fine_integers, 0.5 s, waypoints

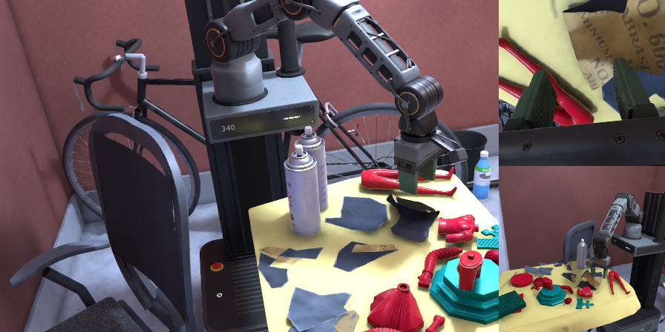R 533 327 873, 1 1 -100, 60 -80 0, 60. Camera 1487 -65 1486, -88 4 -47, 11 99 -13
53281,32744,87283,-29798,-9887,-190,5953

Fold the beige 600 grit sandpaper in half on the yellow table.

52728,32543,87069,-29800,-9888,-181,1953
